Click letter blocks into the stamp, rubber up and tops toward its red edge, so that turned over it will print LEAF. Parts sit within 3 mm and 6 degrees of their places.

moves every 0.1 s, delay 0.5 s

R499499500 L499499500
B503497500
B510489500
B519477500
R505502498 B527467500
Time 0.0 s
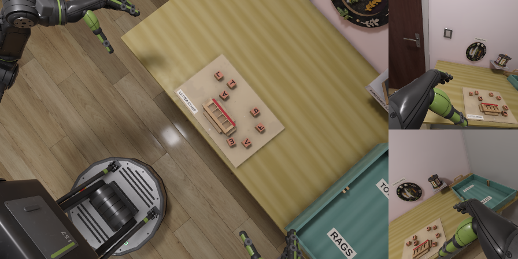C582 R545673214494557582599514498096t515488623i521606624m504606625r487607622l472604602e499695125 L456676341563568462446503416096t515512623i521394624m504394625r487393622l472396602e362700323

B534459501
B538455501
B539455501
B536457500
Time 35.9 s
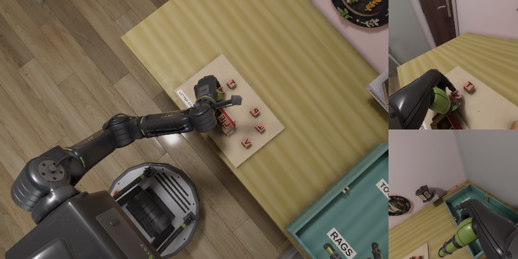C582 R593673207493557582599515498072t515488623i516605624m506543575r490540566l479539560e547695118 L524741320541591510521501402008t515471624i515439626m506455563r490457556l478458551e439730284

L493499507500518500500
L493499507500518500500
L494499506500518499500
L494499507500518499500e481488515
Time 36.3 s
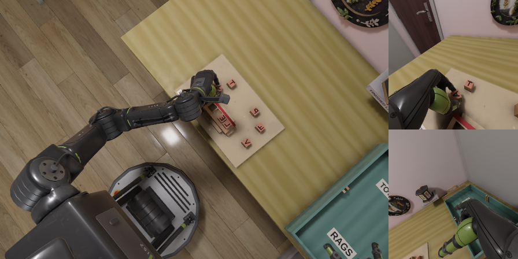C582 R593673207493557582599515498072t515488623i516605624m507543575r490540566l479539560e547695118 L521741322542591498494500400008t515471624i515439626m506455563r490457556l478458551e430729289

L494499507500518500500
L494499507500518500500
L494501506500518500500
L494502506500517500500
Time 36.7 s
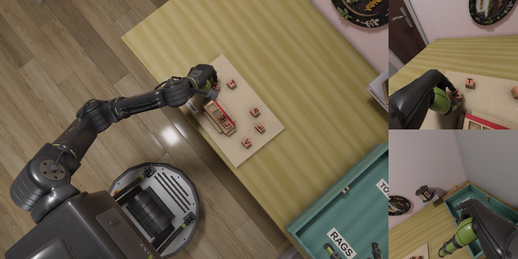C582 R593673207493557582599515498072t515488623i516605624m507543575r490540566l479539560e547695118 L519741325540591486467500406008t515471624i515439626m506455563r490457556l478458551e421726295

L495503505500517500500
L496503505500514499500
L496501504500510499500
L497500502500506500500t501490497i502510497
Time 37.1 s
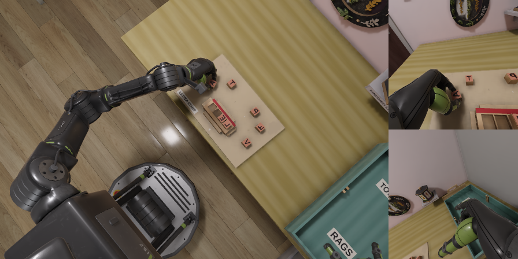C582 R593673207493557582599515498072t515488623i516605624m507543575r490540566l479539560e547695118 L517742327534591476443500418008t515471624i515439626m506455563r490457556l478458551e415720301

L498500500t500501500i500501500
Lt500502500i500498500
Lt500504500i499496500
Lt500507500i500491499m500500502r500501502l500501501
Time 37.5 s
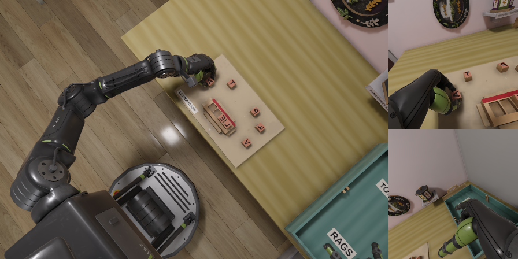C582 R593673207493557582599515498072t515488623i516605624m507543575r490540566l479539560e547695118 L515743329530591470428500430008t515471624i515439626m506455563r490457556l478458551e413717303

L499500500i500491499m500503504r500503503l501502505
Lt500503500i500494500m500501507r500502506l500502504
Li500499500m500500506r500501504l501502504
Lt500499500m500500506l500501504
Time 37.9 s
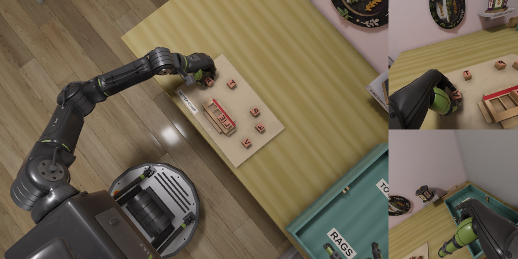C582 R593673207493557582599515498072t515488623i516605624m507543575r490540566l479539560e547695118 L515743329528591469426500433012t515473624i515436626m506455563r490457556l478458551e412716304

Li500501500m500500505r500500502l501500504
Lm500500502r500500502
Lm500499502r500500502
Lr500500502l500500501
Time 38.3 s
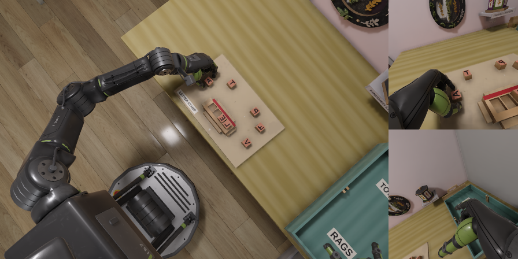C582 R593673207493557582599515498072t515488623i516605624m507543575r490540566l479539560e547695118 L515743329528591469426500433021t515478624i515428625m506457569r490460561l478460555e412716304

L499498499500499500500r500500502
L499497499500496499500r500500502
L498495499500492498500
L496494498499488497500
L496492497499484496500
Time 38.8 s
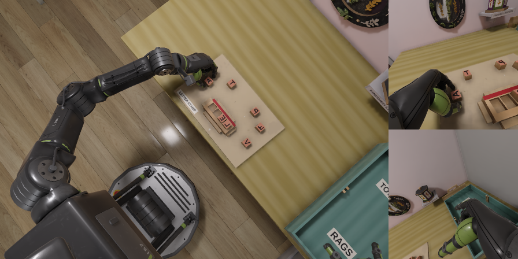C582 R593673207493557582599515498072t515488623i516605624m507543575r490540566l479539560e547695118 L515743329528591469426500433020t515478624i515429625m507456574r490460564l479461559e412716304

L496492497500483495500
L497492497500483495500
L497492497500482496500
L497492497499482496500
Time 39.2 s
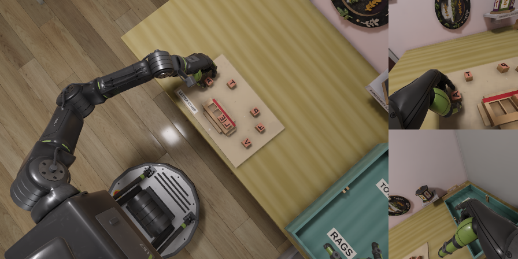C582 R593673207493557582599515498072t515488623i516605624m507543575r490540566l479539560e547695118 L514742329534590472434502425020t515478624i515429625m507456574r490460566l478461559e411718302

L496493497499482496500
L496495497500482496500
L497497497500483495500
L497498497500483495500e510511484
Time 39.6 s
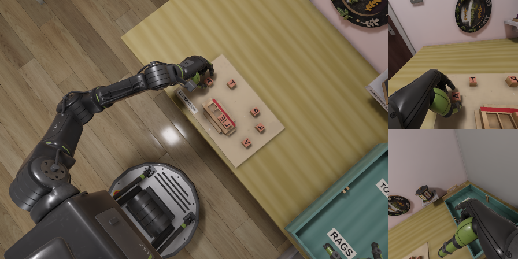C582 R593673207493557582599515498072t515488623i516605624m507543575r490540566l479539560e547695118 L514738328546587482456505410020t515478624i515429625m507456574r490460566l479461559e410723297

L497499497500482496500
L497499496500482496500
L497499496499482496500
L497500496499483496500
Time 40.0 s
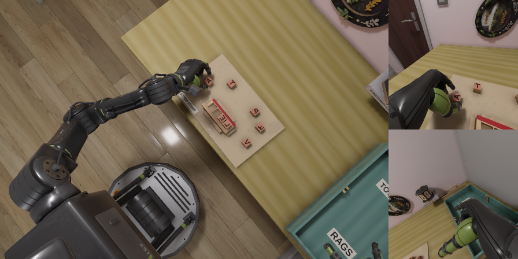C582 R593673207493557582599515498072t515488623i516605624m507543575r490540566l479539560e547695118 L513736327555583495482507402020t515478624i515429625m507456574r490460566l479461559e413729289

L498500497500483496500
L498500497500482496500e516506485
L497500497500482495500
L498500497500482495500e516503489
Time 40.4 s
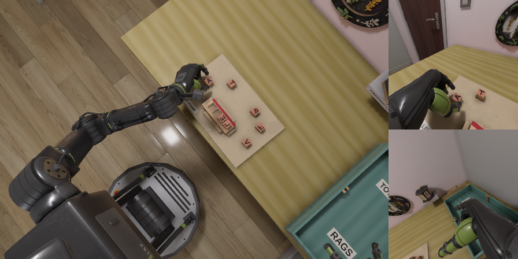C582 R593673207493557582599515498072t515488623i516605624m507543575r490540566l479539560e547695118 L512736326559580511509506401020t515478624i515429625m507456574r490460566l479461559e419734281

L498500497499482496500e516500496
L498500497499483496500e516498498
L498500497500484496500
L498500498500486497500
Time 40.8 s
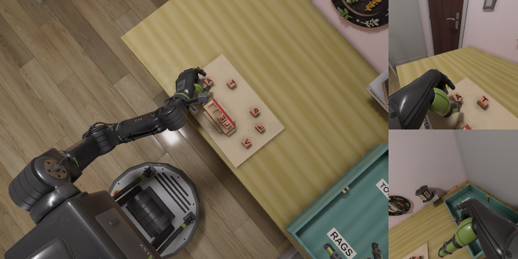C582 R593673207493557582599515498072t515488623i516605624m506543575r490540566l479539560e547695118 L512736325560576526535505407020t515478624i515429625m507456574r490460566l479461559e426737274

L499499498499490498500
L499499499500495498500
L499499500500498499500
hold
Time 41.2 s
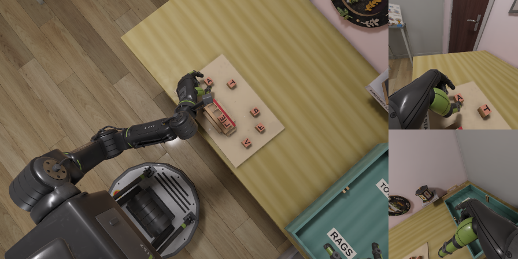C582 R593673207493557582599515498072t515488623i516605624m507543575r490540566l479539560e547695118 L511736325556572541558501419020t515478624i515429625m507456574r490460566l479461559e432737272

hold
hold
L500502501
L501504502
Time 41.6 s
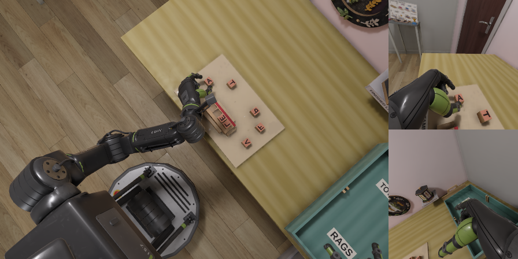C582 R593673207493557582599515498072t515488623i516605624m507543575r490540566l479539560e547695118 L511736324553571546566500425020t515478624i515429625m507456574r490460566l479461559e436737269

L502508503
L503511504500500501500
L504512505
L505510505t500495500i500505500
L503506503500500500500
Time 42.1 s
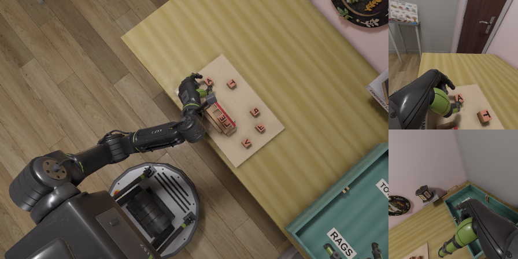C582 R593673207493557582599515498072t515488623i516605624m507543575r490540566l479539560e547695118 L511737325553571546566500425020t515478624i515429625m507456574r490460566l479461559e436737269

L501503502i500505500
L500501501t500496500i500505500
Lt500496500i500505500
Lt500496500i500503500
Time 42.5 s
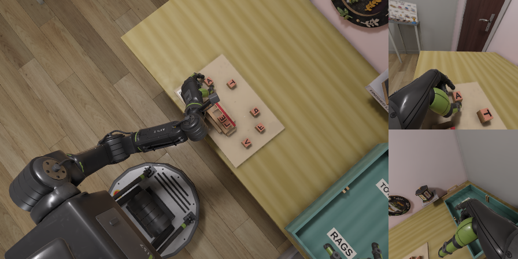C582 R593673207493557582599515498072t515488623i516605624m507543575r490540566l479539560e547695118 L514742327552572546566500425019t515477624i515430625m507456574r490460566l479461559e437737269

Lt501494498i501507498m500500499
Lt501487496i502514495m500500497r500500497l500500497
Lt502481494i503520493l501500497
Li503518494m500500497r500500497
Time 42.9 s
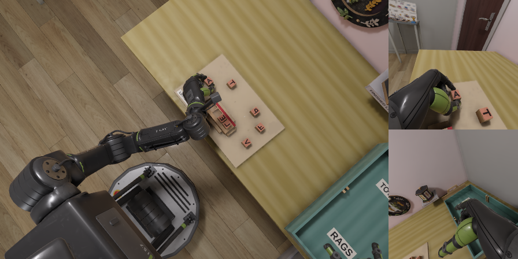C582 R593673207493557582599515498072t515488623i516605624m507543575r490540566l479539560e547695118 L514743327552572546566501425012t515472624i515435626m507456574r490460566l479461559e437737269

L499497499500503500500t502480494i503518494m500500497r500500497l501499498
L499494497500506500500m500500497l501500498e492500507
L499490495500511500500m500500497r500500497l500500498e486499514
L500487493500515500500m500500497r500500497l500500498e482498515
L500485491500517500500
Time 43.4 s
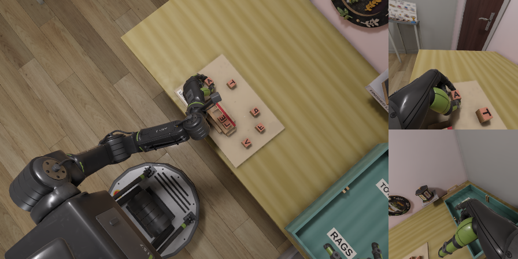C582 R593673207493557582599515498072t515488623i516605624m507543575r490540566l479539560e547695118 L514743327552572546566501425009t515471624i515437625m507456571r490460563l479461557e437737269

L501485490500518500500m500500497r500499497l500499498
L501485490500519500500
L501486491500519500500m500500497l500499498
L500488492500519499500e480495515
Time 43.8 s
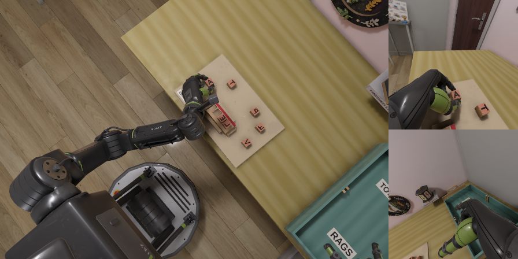C582 R593673207493557582599515498072t515488623i516605624m507543575r490540566l479539560e547695118 L515740325557572540556501417009t515471624i515437625m507456568r490460560l479460555e434737272

L501490491500519499500m500499498r499499499l500499499e480493516
L501492491500519500500
L501494491500519500500
L501496491500519500500r500498499
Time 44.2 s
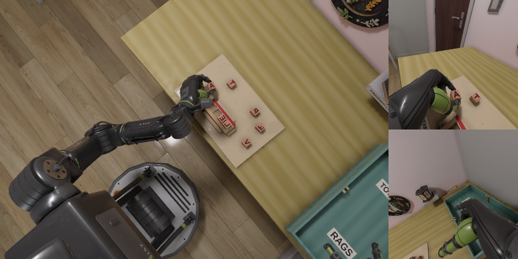C582 R593673207493557582599515498072t515488623i516605624m507543575r490540566l479539560e547695118 L516734320566572520529501404009t515471624i515437625m507456564r490459557l479459552e424736278

L502498491500519500500
L502499491500518499500
L502499492500518499500
L502499492500519500500
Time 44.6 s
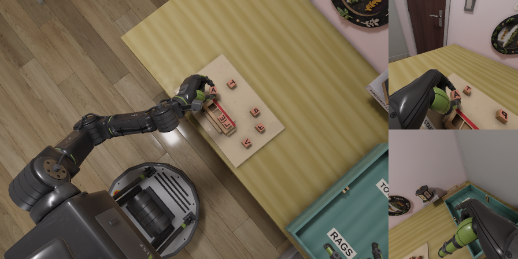C582 R593673207493557582599515498072t515488623i516605624m507543575r490540566l479539560e547695118 L517731315569572501500501400010t515471624i515437625m507455563r490458556l478458551e416733284

L502499492500519500500
L502499491500519500500e490484519
L502499491500519500500e492483518
L503499491500518500500e495484516
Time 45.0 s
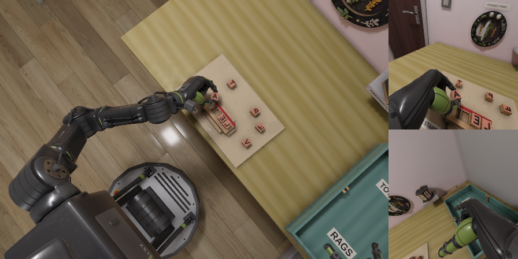C582 R593673207493557582599515498072t515488623i516605624m507543575r490540566l479539560e547695118 L518730310567572482473501404010t515471624i515437625m507455562r490457556l478458551e410729290

L503498490500518499500
L503499490500518500500
L503499492500517500500
L502499494500513500500
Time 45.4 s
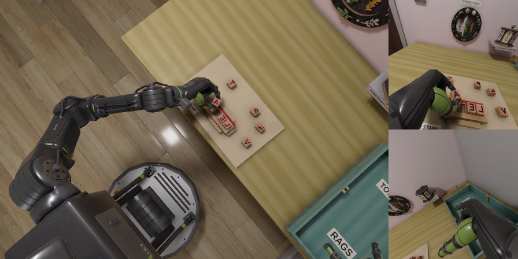C582 R593673207493557582599515498072t515488623i516605624m507543575r490540566l479539560e547695118 L520730306559572463447501415010t515471624i515437625m507455562r490457556l478458551e406722298

L500499496500508500500
hold
L499499499
hold
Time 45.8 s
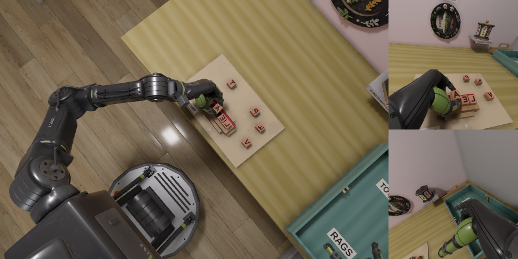C582 R593673207493557582599515498072t515488623i516605624m507543575r490540566l479539560e547695118 L521730301547572449426501432010t515471624i515437625m507455562r490457556l478458551e406716304

hold
L499500500499501499500
L499502501498502499500
L499505501
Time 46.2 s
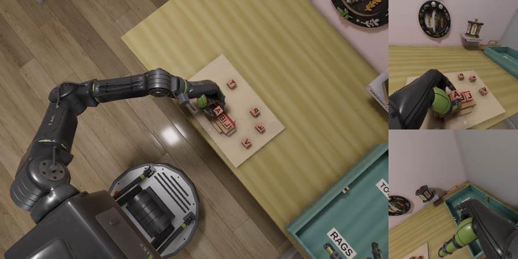C582 R593673207493557582599515498072t515488623i516605624m507543575r490540566l479539560e547695118 L521730300543572446422501438010t515471624i515437625m507455562r490457556l478458551e407715305

L499508500
L499511499
L499511500
L499508500
L499505500
